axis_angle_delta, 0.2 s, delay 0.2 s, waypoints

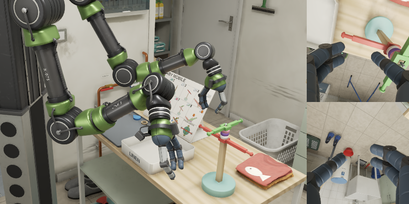R 513 -377 377, 35 -15 -93, 19 98 -9, 38, tips 0 -28 145, 12 27 147, -12 27 146. L 626 154 340, -6 3 -100, 83 -56 -6, 41, tips 0 30 145, 12 -29 147, -12 -29 147. Base. Camera 549 -1253 964, -11 91 -40, 99 13 3

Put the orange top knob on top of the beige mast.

right position: 0.0 0.0 0.0; rotation: -0.99 -0.01 -0.17 0.1; gripper: 3.8; thumb: 0.0 0.0 0.0; index: 0.0 -0.1 0.0; middle: 0.0 0.0 0.0
left position: -12.4 14.1 -5.9; rotation: -0.07 -0.12 0.99 16.8; gripper: 4.0; thumb: 0.0 0.0 0.1; index: 0.0 0.1 0.0; middle: 0.0 0.1 0.0
base: 0.0 0.0 0.0
